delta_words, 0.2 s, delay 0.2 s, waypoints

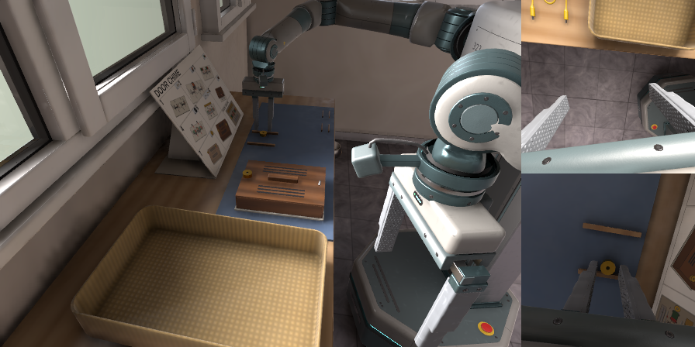R 6 553 1010, 0 100 0, -99 0 16, 34. L 185 376 258, 0 100 0, -6 0 100, 128. Base. Camera 1351, 0 60 80, 100 0 0

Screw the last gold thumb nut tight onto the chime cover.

R down 12 tipaway 0 L near 1 tipaway 0 B501500500
